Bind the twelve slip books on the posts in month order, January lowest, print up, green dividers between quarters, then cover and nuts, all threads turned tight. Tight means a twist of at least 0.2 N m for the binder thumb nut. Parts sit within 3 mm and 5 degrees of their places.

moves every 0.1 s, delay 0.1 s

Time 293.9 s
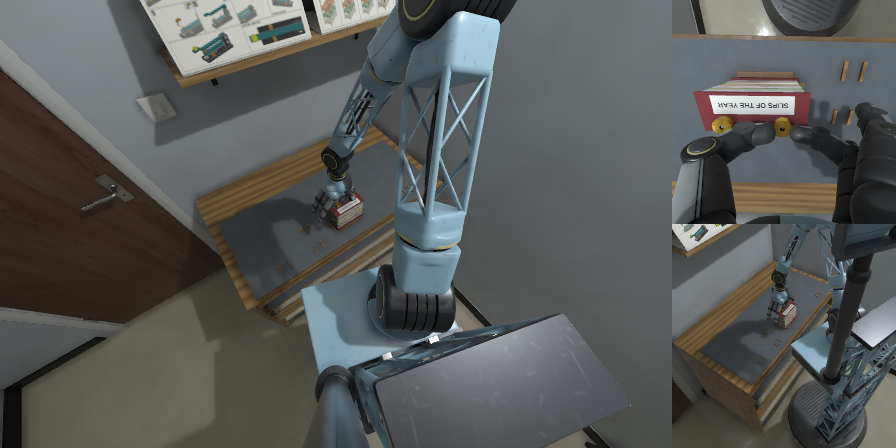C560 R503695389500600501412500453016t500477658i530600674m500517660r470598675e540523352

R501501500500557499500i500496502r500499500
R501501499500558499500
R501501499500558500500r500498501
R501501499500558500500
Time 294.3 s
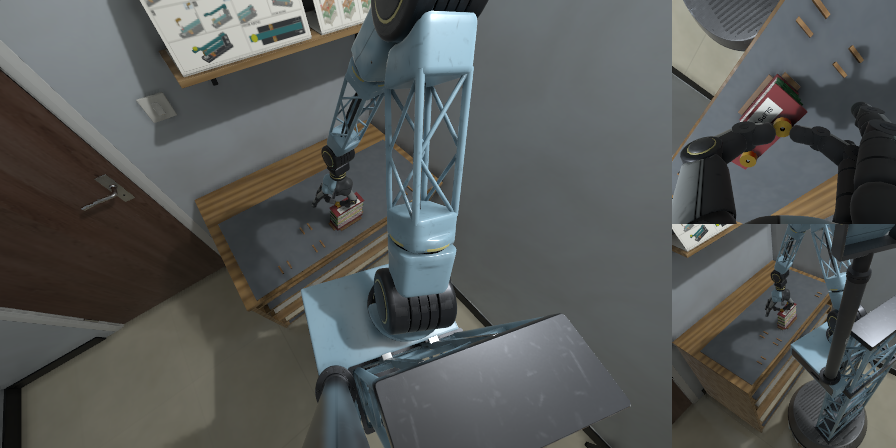C560 R504695389500600500407500536016t500477658i530595676m500517660r470596676e530521349

R501501499500558499500
R501501500500558499500
R501501500500558500500m500493497
R501501500500549500500t500502499m500497499
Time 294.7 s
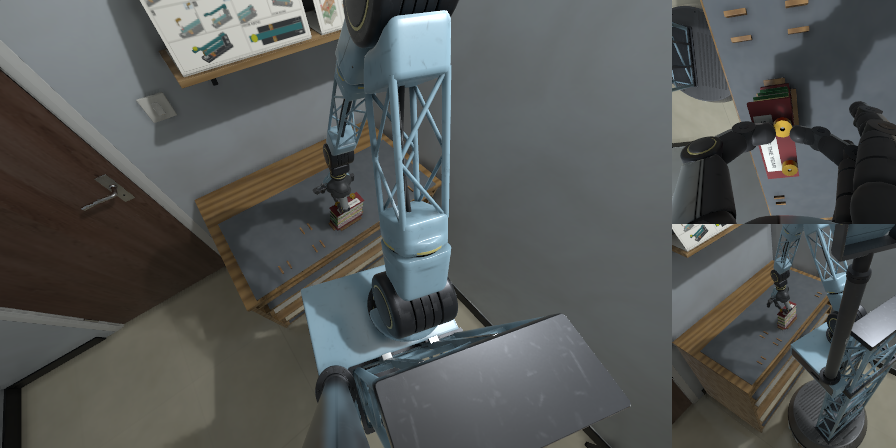C560 R504695389500600500467500594016t500478658i530594677m500517660r470595676e520521345

R500501500500536500500t500499500m500501500
R500501500500521500500
R500500500500508500500t500499500
R500500500t500499500m500502500
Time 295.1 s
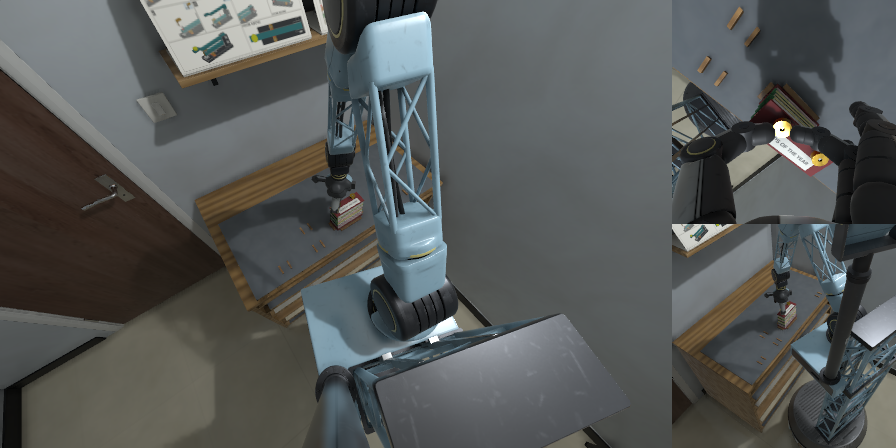C560 R504696389500600500523500597017t500477658i530594677m500518660r470595676e514521343

Rt500497500m500503500
R500500500500493500500t500494500i500506497m500507500r500506497
R500500500500483500500t500496500i500517491r500517491
R500500500500467500500i500520488r500519489
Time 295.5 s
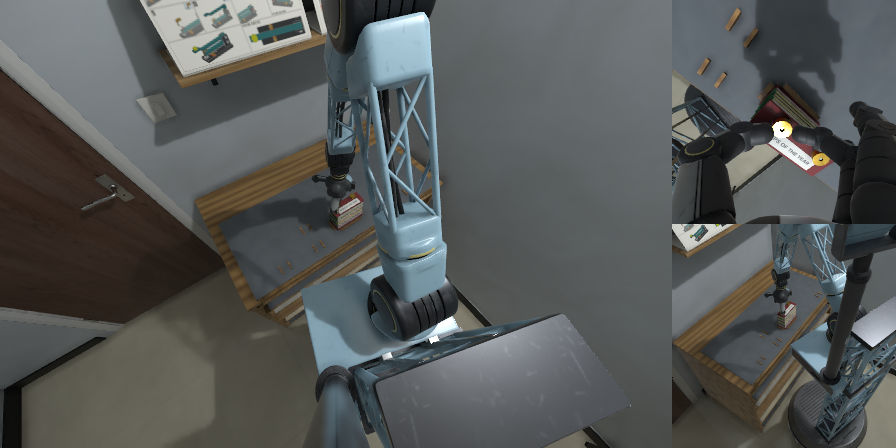C560 R504696389500600500520500598023t500474658i530595676m500521660r470596676e514521343

R499500500500452500500i500519487r500516490
R499500500500443500500i500514489r500511492
R499500499500441500500i500510492r500509492
R500500499500441500500i500506495r500506494
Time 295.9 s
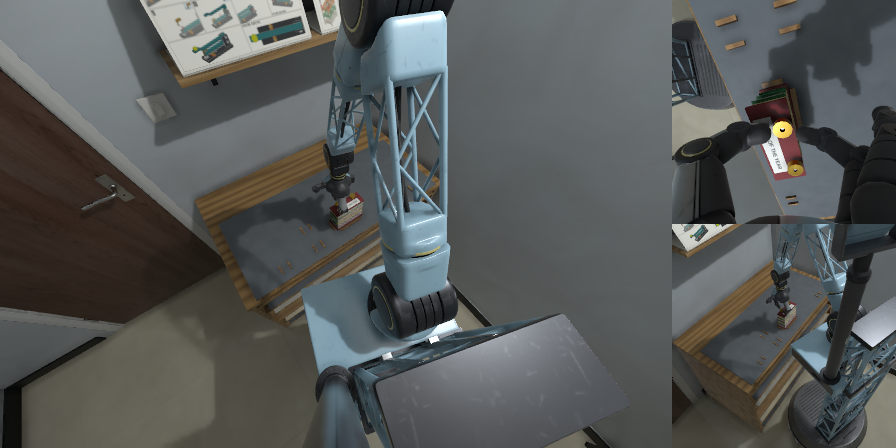C560 R504696389500600500457500590030t500472658i530618662m500525660r470617664e521521346

R500500499499441500500r500505496
R500500499499441500500i500502499r500503497
R500500499500442501500
R500500499500442501500r500505496
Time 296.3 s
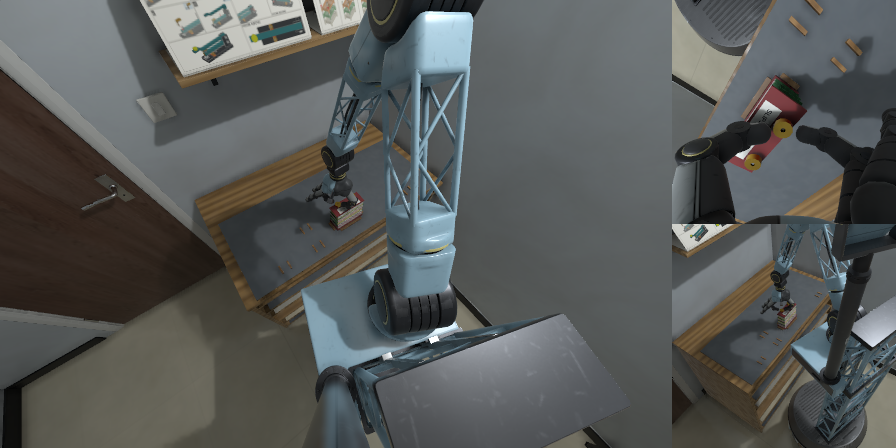C560 R504696389501600500403501524030t500472658i530624657m500525660r470620662e531522349

R500500499500443500500
R500500500500445500500r500507494
R500500499500446500500
R501500499499447500500
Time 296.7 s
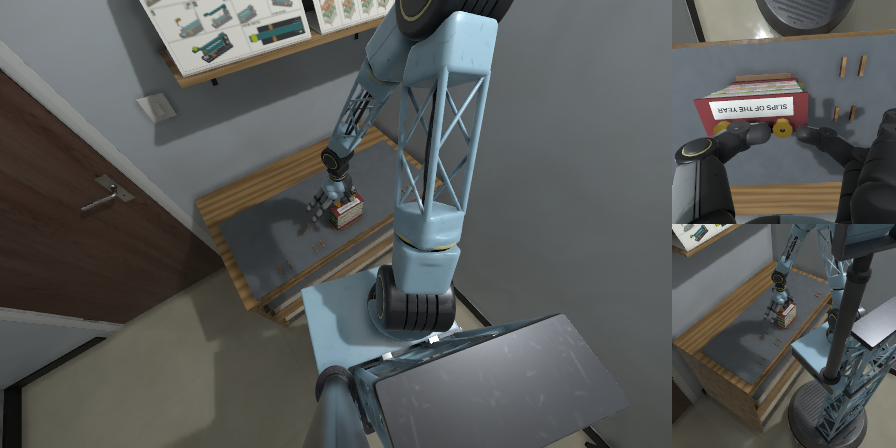C560 R504695389500600501425501434030t500472658i530625657m500525660r470623659e545524353

R501501499499448500500
R500500500500449501500
R500500500500450501500
R501500500500451500500
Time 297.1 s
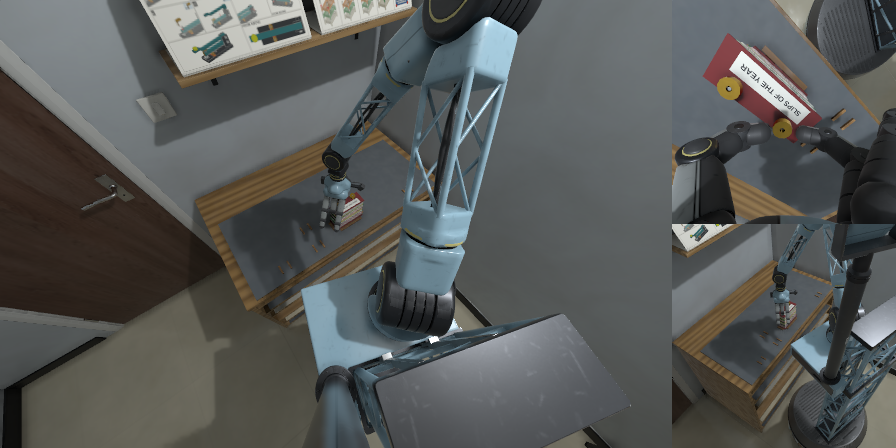C560 R504696388500600500483500401030t500472658i530625657m500525660r470625657e553527356

R500501500500452500500
R500500500500453501500
R501500500500456501500t500503500m500498500
R501500500500465500500t500506500m500495500
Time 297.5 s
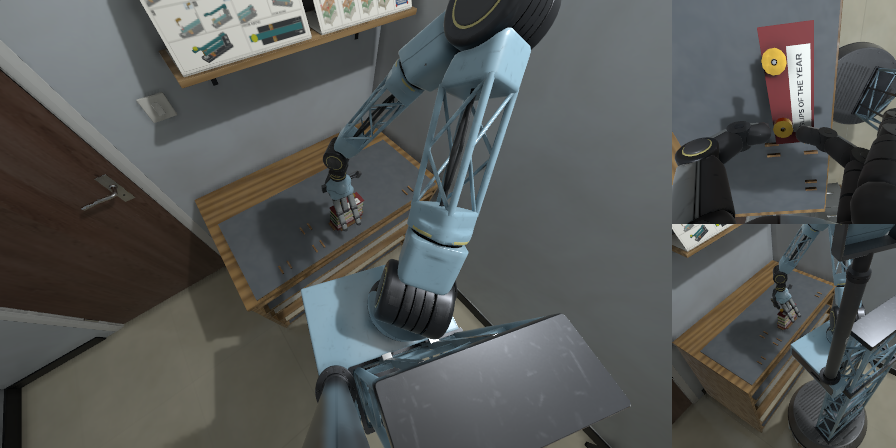C560 R504696388500600500553500415030t500472658i530625657m500525660r470625657e564532360

R500500500500476500500t500505500
R499500500500488500500t500504500m500495500
Rt500503500m500495500
Rt500499500m500495500
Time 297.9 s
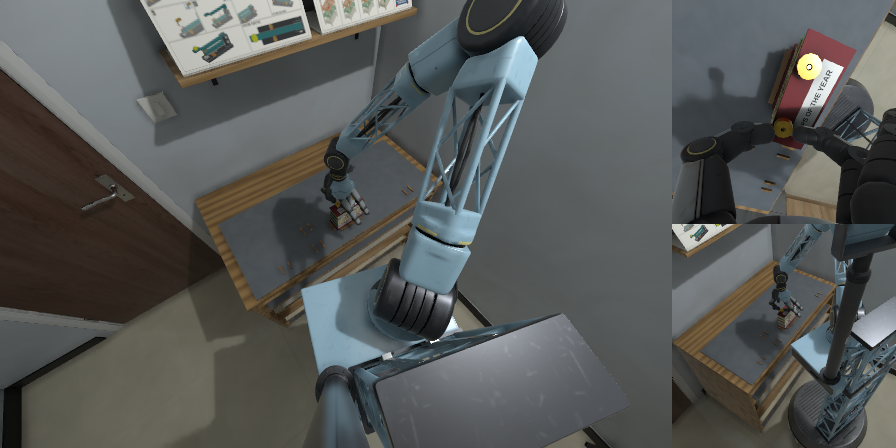C560 R504696389500600500581500442020t500477658i530625657m500520660r470625657e570535362

Rt500499499m500498499r500499500
R500500499500504500500t500501498i500497503m500496497r500497503
R500500499500514500500i500494505r500495505
R500500499500526500500t500504499i500493506m500495498r500492506
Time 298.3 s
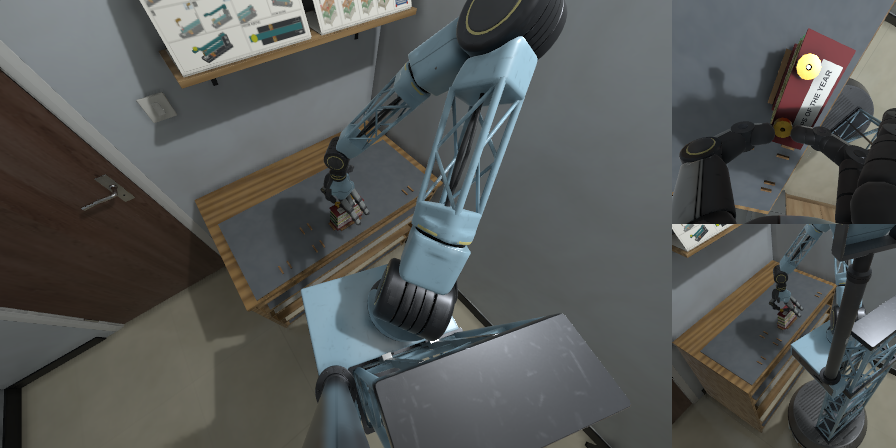C560 R504696388500600500580500440018t500476657i530624658m500518660r470623658e569535361

R500500499500537500500i500493506
R500500500500544500500i500492506m500494498r500494505e480490494
R500500500500547500500t500505498i500493505m500494498r500498501
R500500500500548500500i500494504r500499501
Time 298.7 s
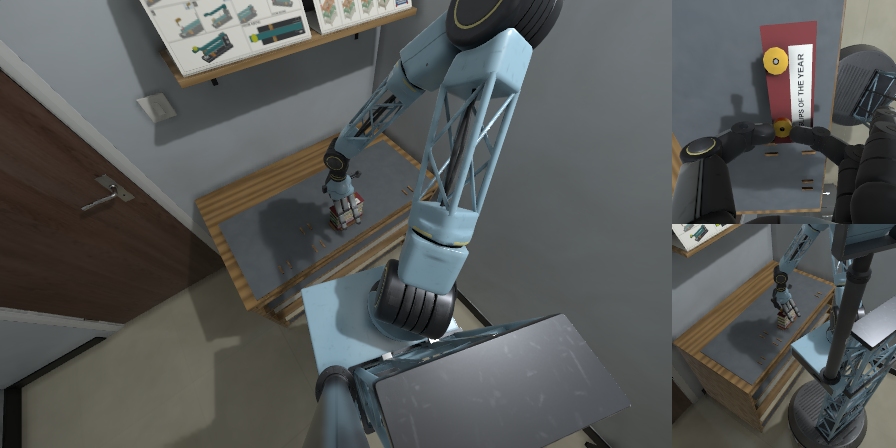C560 R504696388500600500541500409017t500477658i530616665m500517659r470611668e563531359

R500500500500548499500t500506498i500493505m500493498r500499501
R500500500499549499500i500492505
R501501500499550500500i500494504r500500499
R501501500500552500500i500498501r500499500
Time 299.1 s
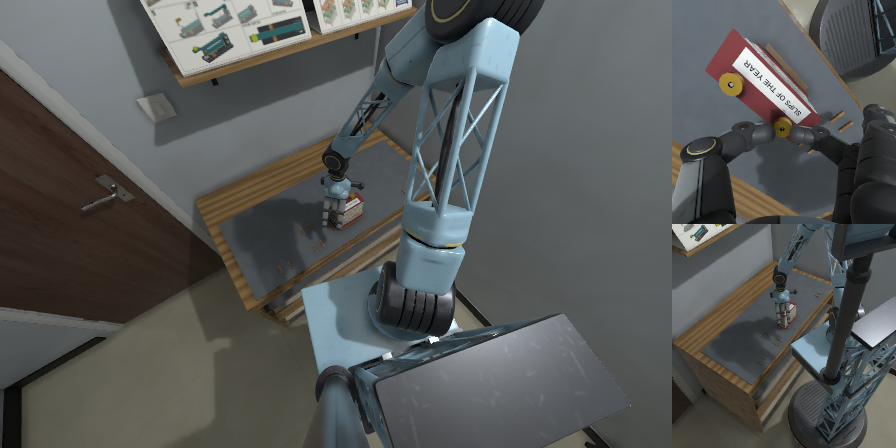C560 R504695388500600500470500404016t500477658i530607671m500517660r470609670e552527356

R501501500500553499500i500498501m500493497r500498501
R501501500500554499500r500493504
R501501500500554500500
R501501499500556500500i500498501
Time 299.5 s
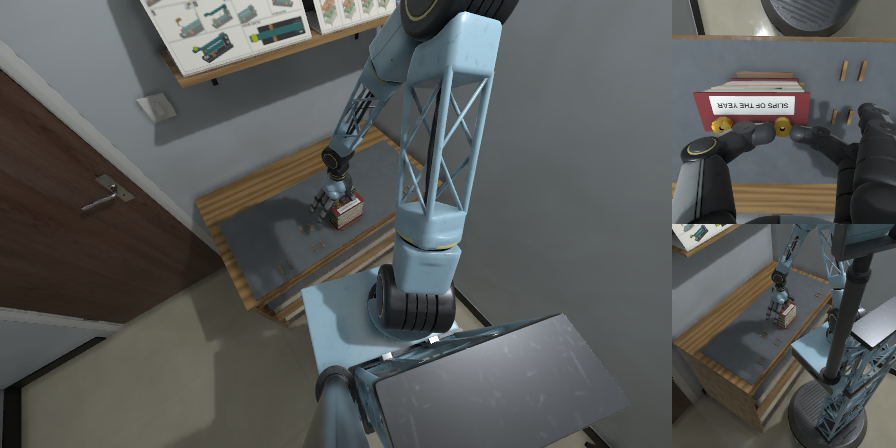C560 R503695389500600500411500454016t500478658i530603673m500517660r470606671e541523352

R501501499500557499500i500498501r500496502
R501501500500558499500
R501501500500558500500t500505497i500498501r500497501
R501501499500558500500
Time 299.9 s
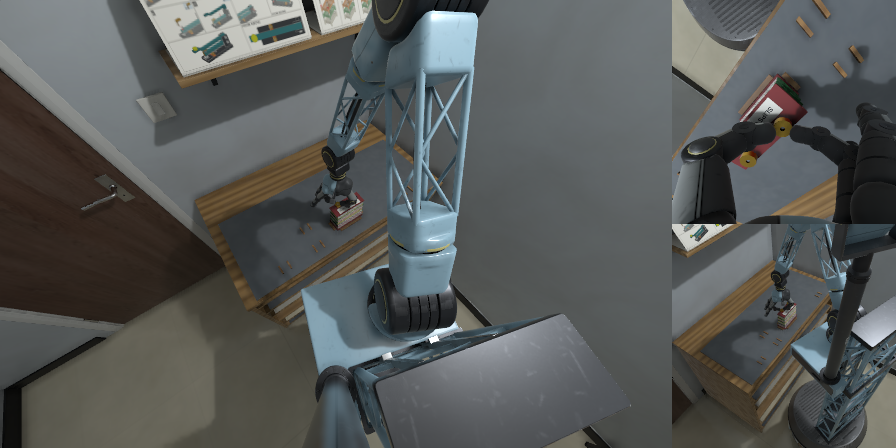C560 R504696389500600500407500536016t500478658i530601674m500517660r470600674e530521349

R501501499500558500500i500498501r500497501
R501501499500558499500r500497501
R501501500500558499500m500494497
R500501500500549500500t500502499m500497499r500500501
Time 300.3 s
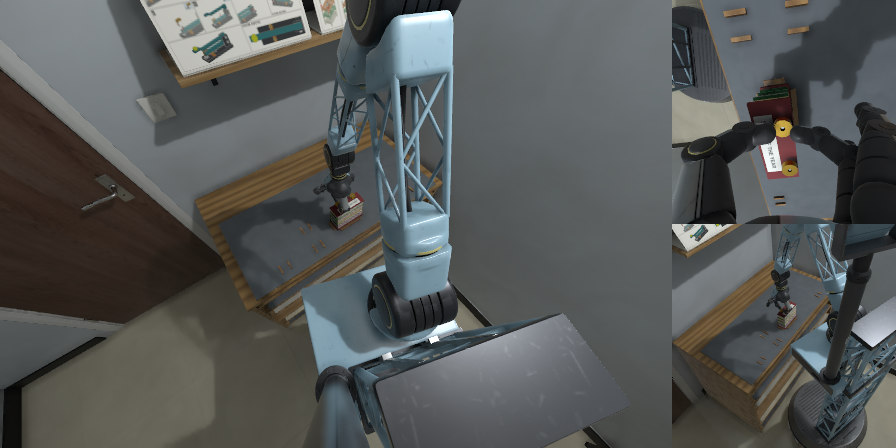C560 R504696389500600500467500594016t500478658i530600675m500517660r470596676e520521345

R500501500500537500500t500499500i500501500m500500501r500502499
R500501500500521500500m500501500
R500501500500508500500t500499500
Rt500499500m500502500
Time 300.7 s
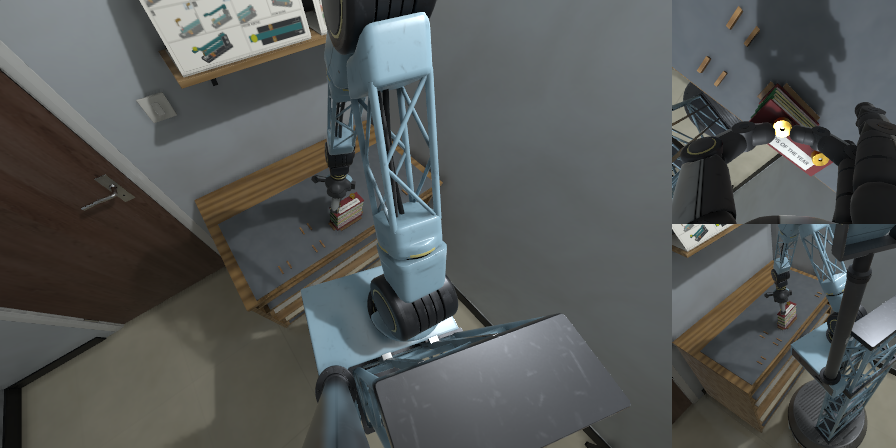C560 R504696389500600500523500597017t500477658i530601674m500517660r470596676e514521343

R500500500t500497500m500503500
R499500500500492500500t500493500i500504497m500507500r500505498
R499500500500483500500t500494500i500510494r500514492
R500500500500467500500t500497500i500512492m500505500r500516490
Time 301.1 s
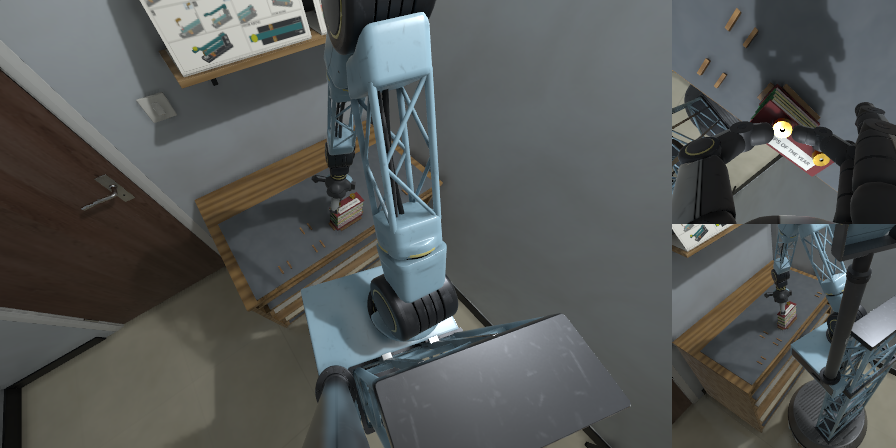C560 R504696389500600500517500599026t500473658i530602673m500522660r470600674e515521344

R500500500500452500500i500512491r500516489
R500500500500443500500t500501500r500513491
R499500499500441500500i500508494r500509493
R499500499499441500500r500507494
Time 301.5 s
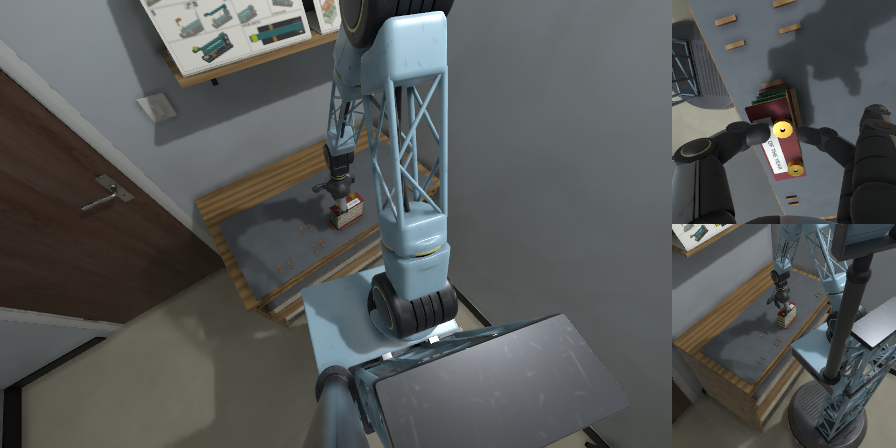C560 R504696389500600500457500590031t500471658i530611668m500526660r470617663e521521346

R500500499499441500500i500508494
R500500500500441500500i500511491
R500500499500441501500i500508493r500502499
R500500498499442501500i500505496
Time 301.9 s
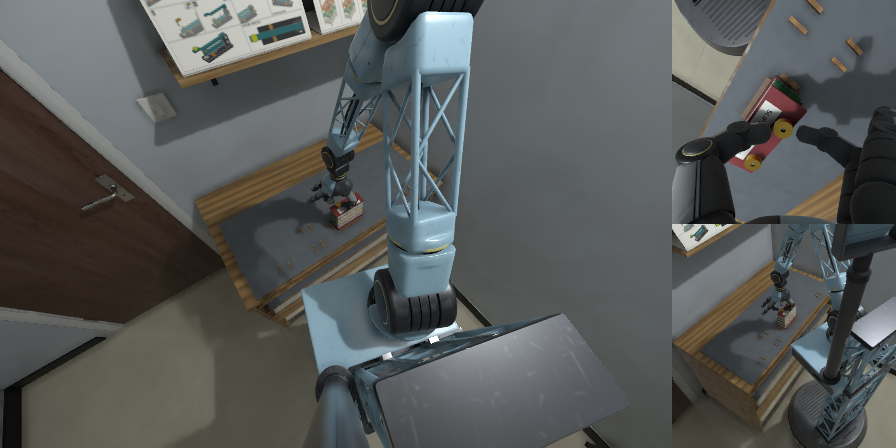C560 R504696389501600500403501524030t500472658i530619662m500526660r470624657e531522349

R501500499500444500500i500503497
R500500500500445500500
R499500499500446500500
R501500499500447501500
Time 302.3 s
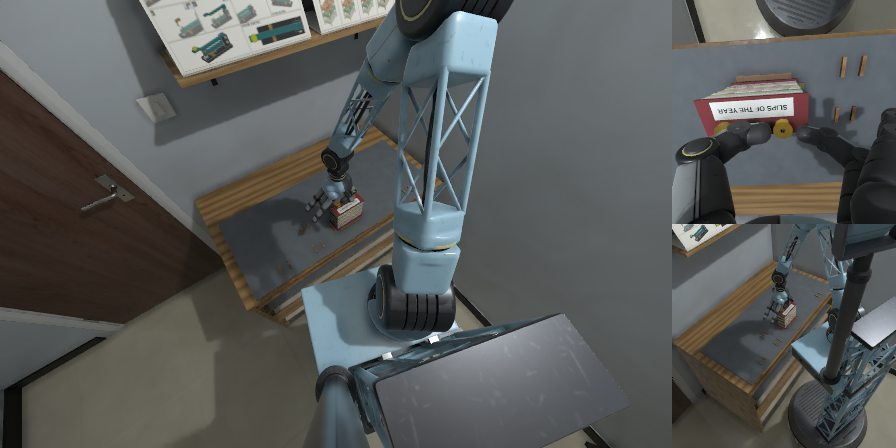C560 R504696389501600500418501442030t500472658i530624658m500526660r470625657e542524353

R501500499499448501500
R501500499500449500500
R500501500500450500500
R500500500500451500500
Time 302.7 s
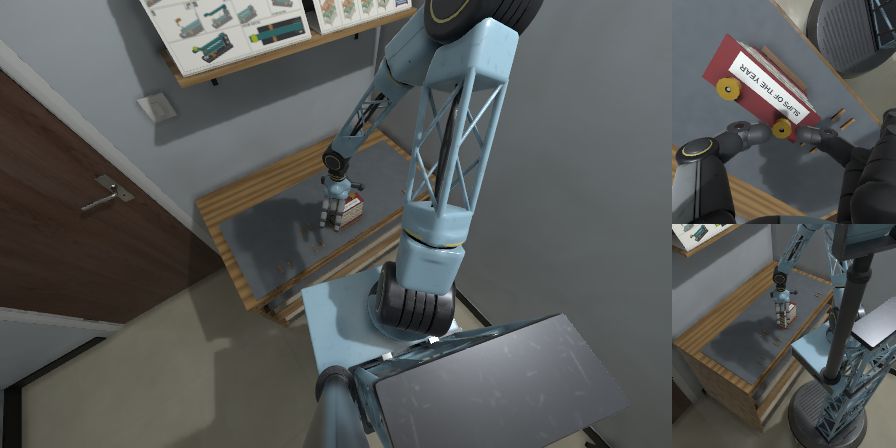C560 R504696388500600500483500401030t500472658i530625657m500526660r470625657e553527356

R501500500500452501500
R501500500500452501500
R500500499500456500500t500502500m500498500
R500500500500465500500t500506500m500494500
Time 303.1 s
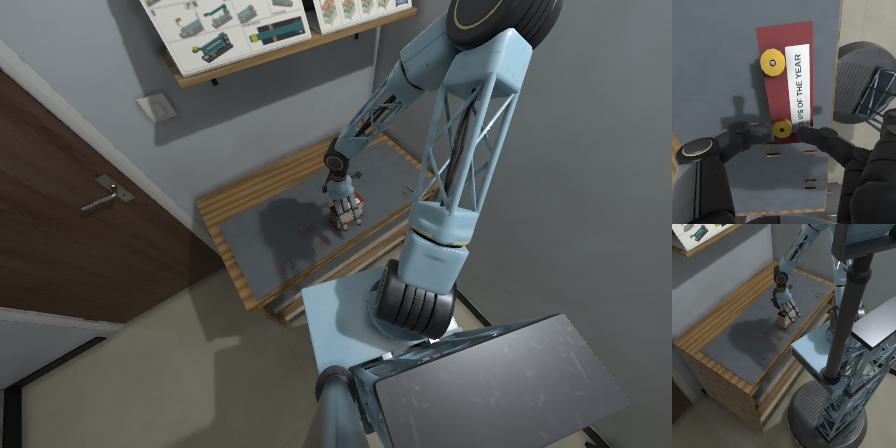C560 R504696388500600500553500415030t500472658i530625657m500526660r470625657e565532360

R500500500500476500500t500509500m500495500
R500500500500488500500t500504500m500495500
Rt500498500m500495500
Rm500495500
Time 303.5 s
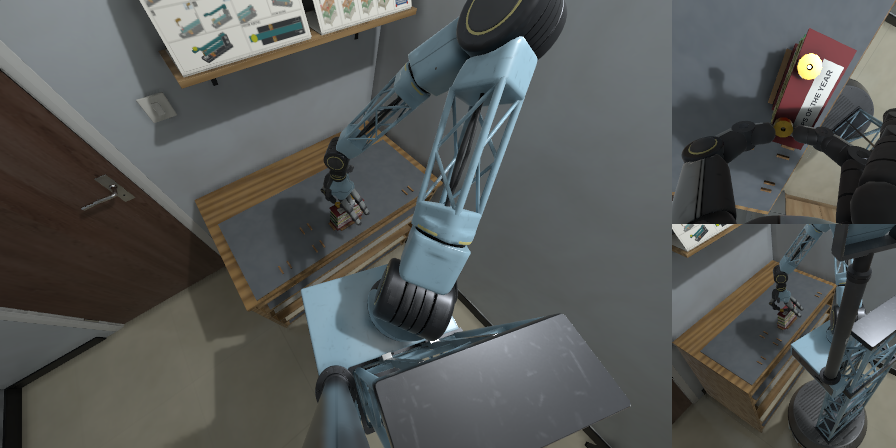C560 R504696389500600500582500442019t500477658i530625657m500520660r470625657e570536362

Rt500500499i500499501m500499499r500499501
R500500500500504500500t500503499i500493506m500497498r500496504
R500500500500514500500r500493506
R499500500500526500500t500504499i500492506m500495498r500492506e491495497
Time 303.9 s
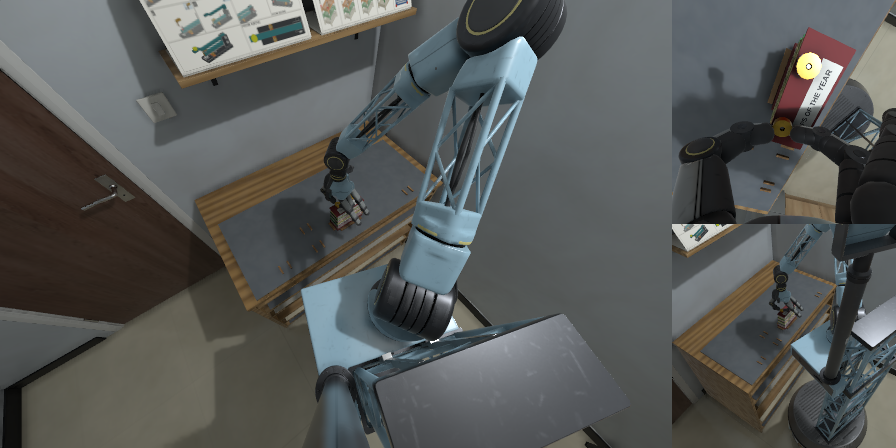C560 R504696388500600500580500440018t500476658i530623658m500518660r470624658e570535362

R500500500500537500500t500505498i500492506r500493506
R500500500500544500500i500492506m500493497r500492506
R500501500500547500500t500506498i500492505m500492497r500492506
R500501500500548500500i500492505r500493505
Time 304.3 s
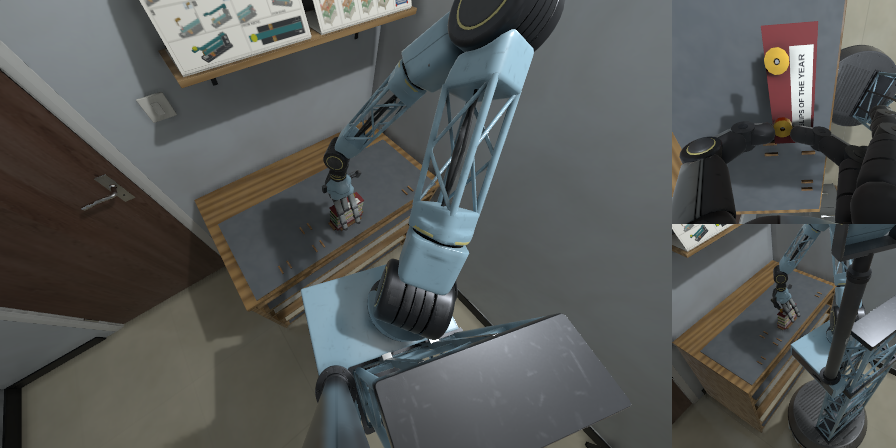C560 R504696388500600500541500409018t500477658i530613666m500518660r470615665e563532359

R500501499500549499500i500492505r500494504
R500501499499550499500i500492505r500495503
R500501500499550500500i500492505
R501501500500551500500t500506497i500494503r500497502
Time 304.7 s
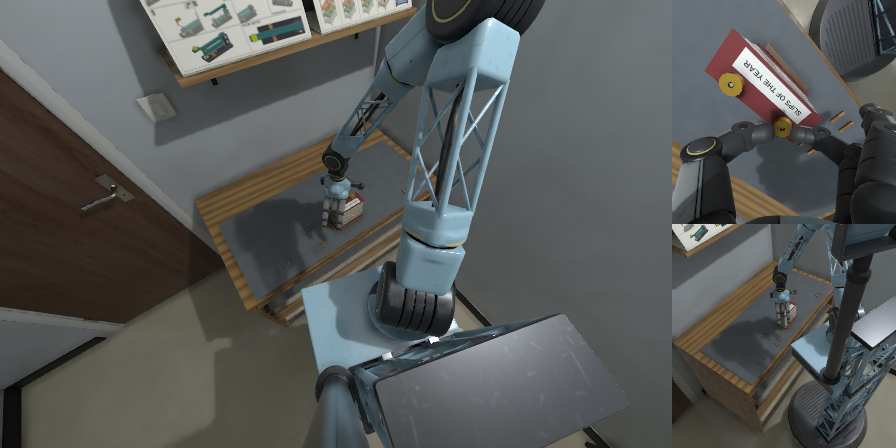C560 R504695388500600500470500405018t500477658i530603672m500518660r470607671e552527356

R501501499500552499500m500492496r500497502
R501501499500554499500
R501501500500555500500i500498501r500499500
R501501500500556500500
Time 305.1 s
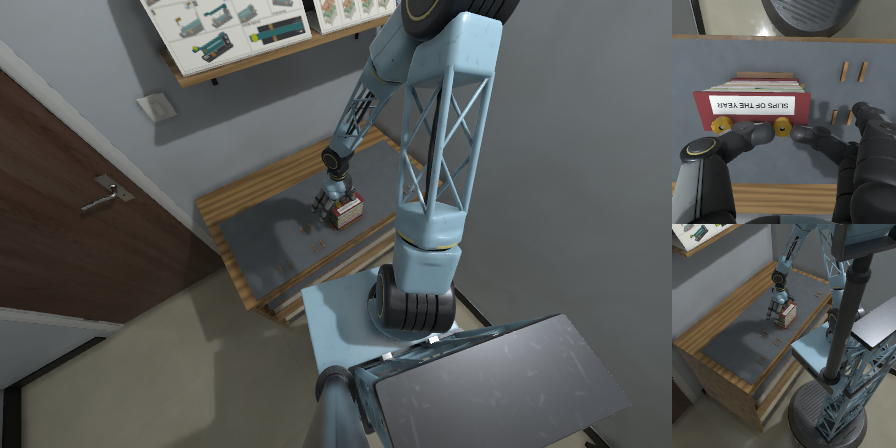C560 R504695389500600500412500453018t500477658i530597675m500518660r470603673e541523352

R501501500500557500500
R501501500500558500500i500498500r500497501
R501501499500559499500
R501501499500559499500i500499500r500495502
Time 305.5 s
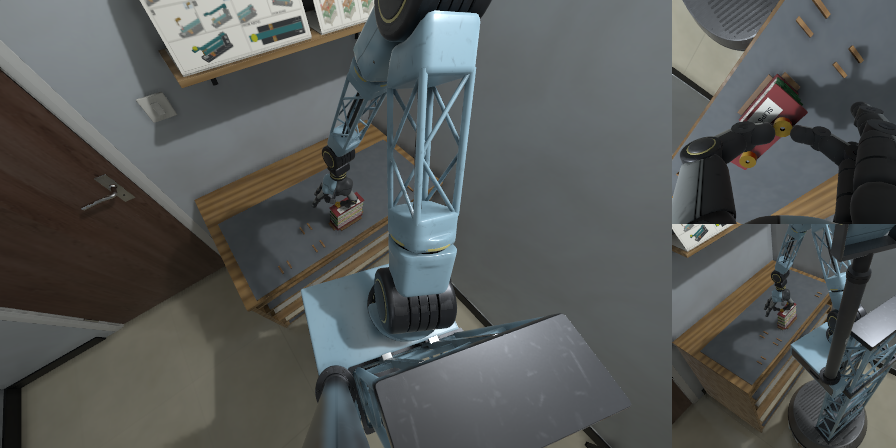C560 R504696389500600500406500535018t500477658i530595676m500518660r470602673e531522349

R501501499500558500500r500495502
R501501500500558500500
R501501500500558500500t500505498m500493497r500497501
R500501500500549500500t500502499m500497499r500501500
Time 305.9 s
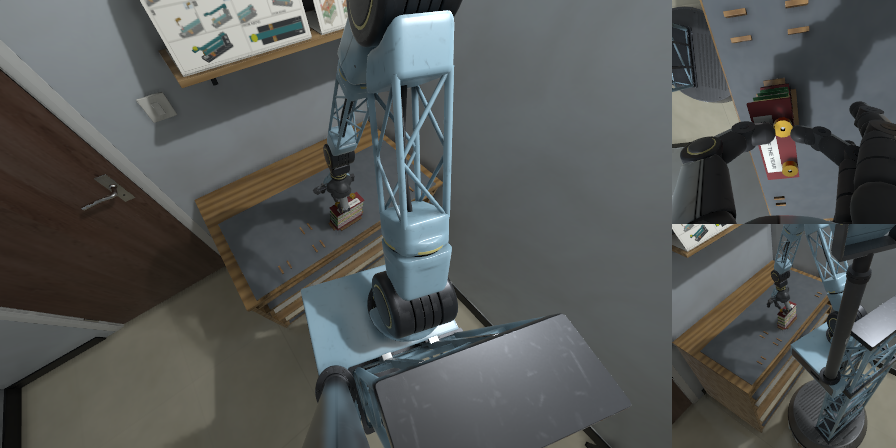C560 R504696389500600500467500594018t500477658i530594676m500518660r470596675e521521346

R500501500500536500500t500499500m500500501r500502499
R500500500500521499500m500501500
R500500500500508499500t500499500
Rt500498500m500502500
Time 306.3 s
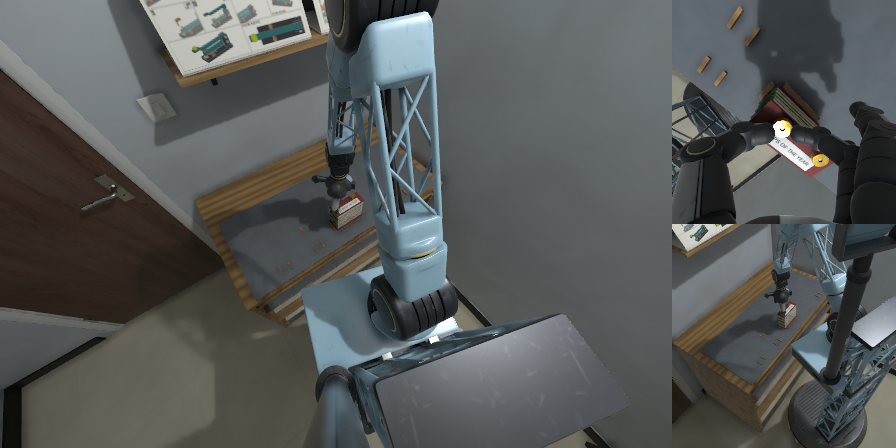C560 R504696389500600500523500597018t500477658i530594676m500518660r470597675e514521343

Rt500496500i500514493m500506500r500513493
R500500501500493500500t500496500i500520489m500507500r500520488
R499500500500483500500i500522486m500505500r500519488
R500500500500467500500i500516489r500514490
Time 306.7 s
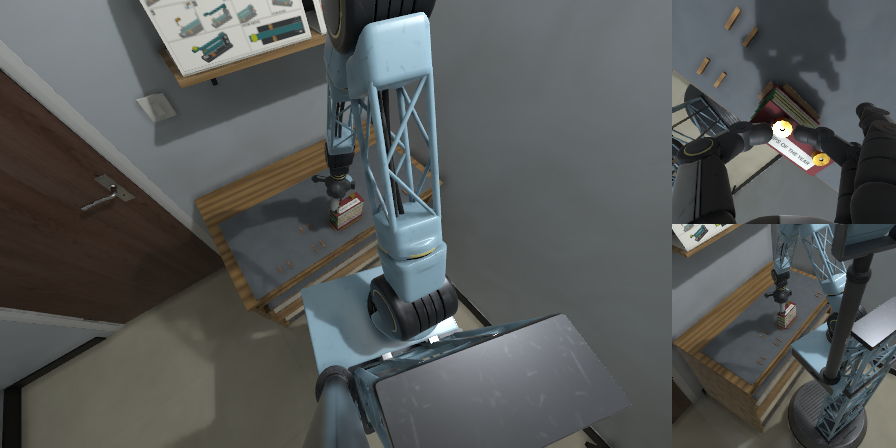C560 R504696389500600500520500598026t500474658i530606671m500523660r470608669e514521343

R500500499500452500500i500511491r500509493
R500500499500443500500i500507494r500506495
R499500499499441500500
R499500500499441500500r500502498
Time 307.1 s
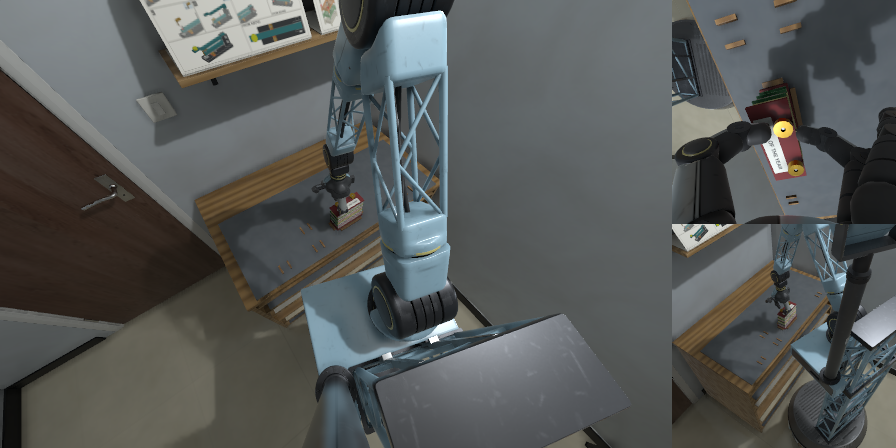C560 R504696389501600501457500590030t500472658i530622659m500525660r470622659e521521346

R499500500499441501500
R500500499500441501500
R500500499500442501500
R500501499500442500500
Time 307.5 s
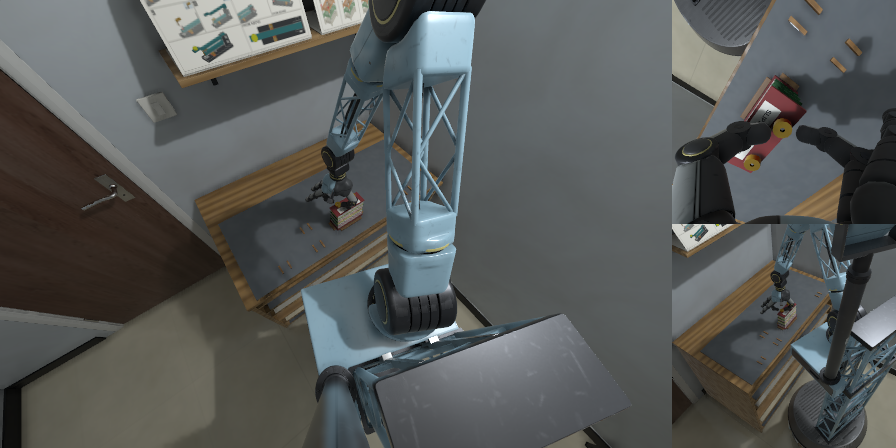C560 R504696389500600500403500524030t500472658i530624657m500525660r470624657e531522349

R500501499500443500500
R500500499499445500500
R501499499499446500500
R501500499500447501500
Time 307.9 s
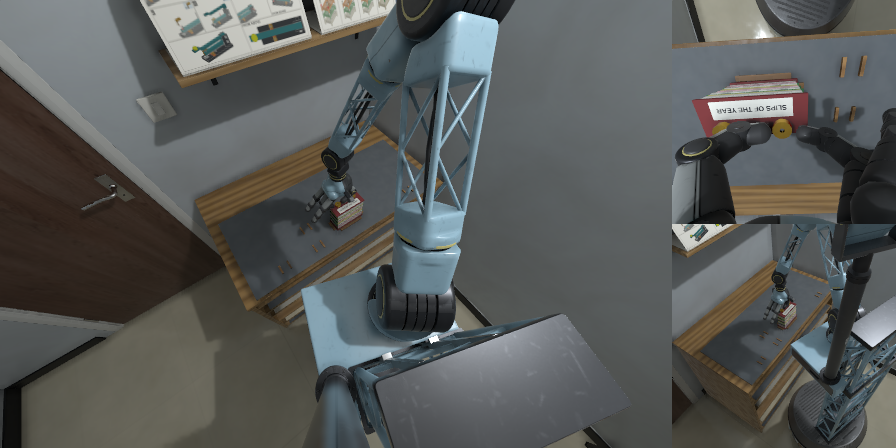C560 R503696388501600500418501442030t500472658i530624657m500525660r470624657e542524353

R500500499500448501500
R500500499500449500500
R500501500500450500500
R501501500500451500500
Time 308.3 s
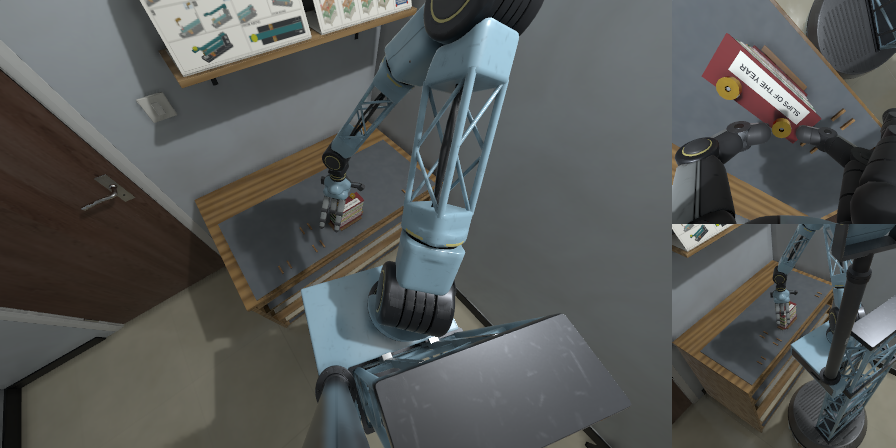C560 R504696388501600500493500400030t500472658i530624657m500525660r470624657e557529358

R501500500500452501500
R500500500500453501500
R501500500500456500500t500503500m500497500
R500500500500465500500t500505500m500495500
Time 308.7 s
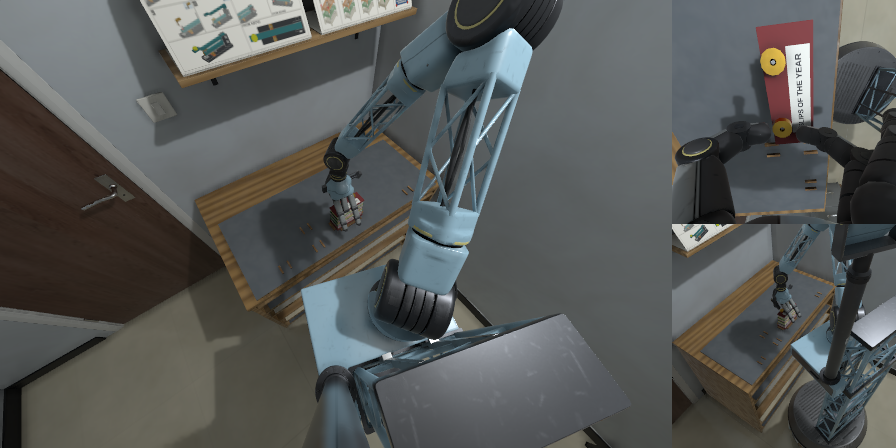C560 R504696388500600500560500420030t500472658i530624657m500525660r470624657e567534361

R500500500500476500500t500505500m500495500
R500500500500488500500t500504500m500495500
Rt500503500m500495500
R500500499t500503500m500495500
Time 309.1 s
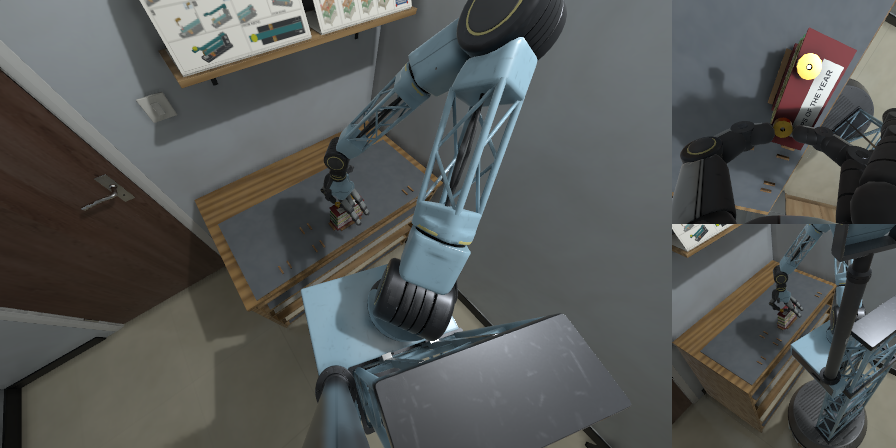C560 R504696388500600500581500442020t500477658i530624657m500520660r470624657e570536362

Rt500499499m500498499
R500500499500504500500t500501498i500498502m500496497r500498502e502501501
R500501500500514500500t500503497i500494505m500493496r500493506e497499500
R499500500500526500500t500504498i500493506r500493506
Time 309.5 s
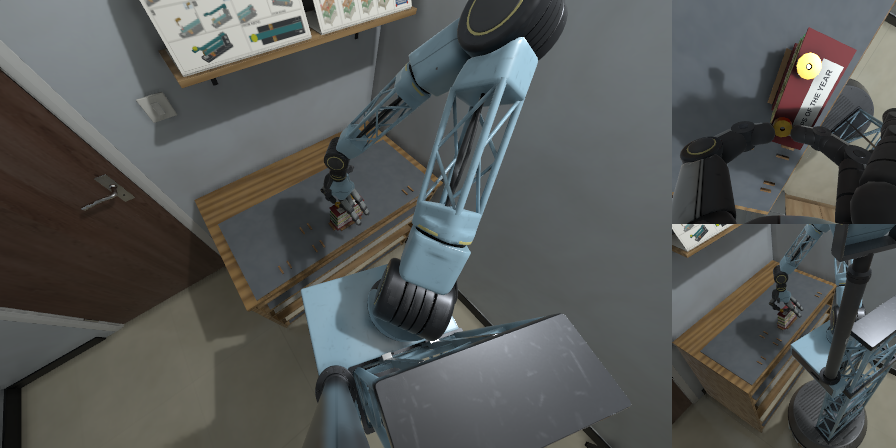C560 R504696388500600500580500440018t500476658i530624657m500518660r470624657e571536362

R499500500500537500500t500506498i500492506m500493498r500492506
R500500500500544500500i500492506m500493497r500492506
R500500500500547500500i500492506r500492506
R500501500500548499500i500492505r500492505
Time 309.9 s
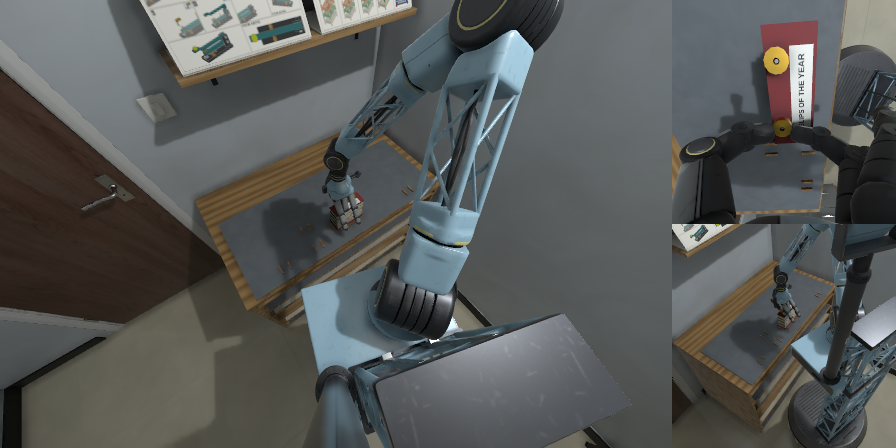C560 R504696388500600500542500409018t500476658i530615665m500518660r470615665e564532360

R500501500500549499500i500492505r500492505
R501500500500550500500i500492505r500492505
R501501500500551500500i500492505r500492505
R501501500499552500500i500492504r500492504
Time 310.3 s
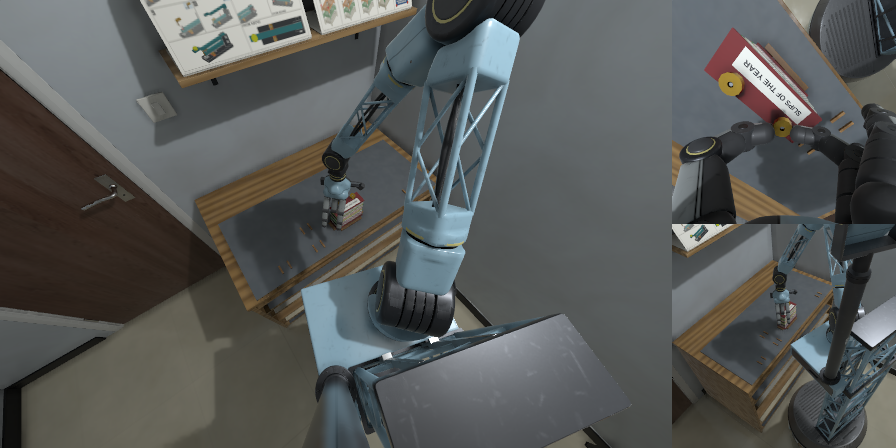C560 R504696388500600501470501404018t500476658i530605671m500518660r470605671e552527356

R501501500499552500500
R501501500500553500500i500495502r500496502
R501501500500555499500i500496502r500496501
R501501500500556499500
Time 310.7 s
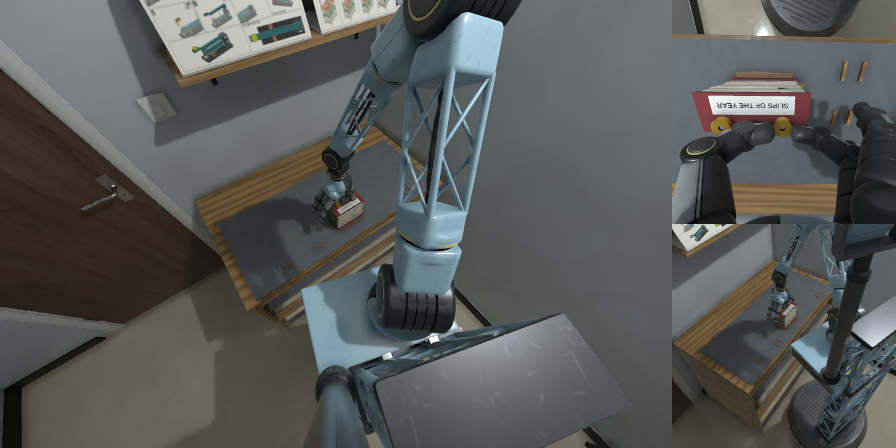C560 R503696389500600500412500453018t500477658i530597675m500518660r470598675e542524353

R501501500500557500500
R501501499500558500500
R501501499500559500500
R501501499500559499500
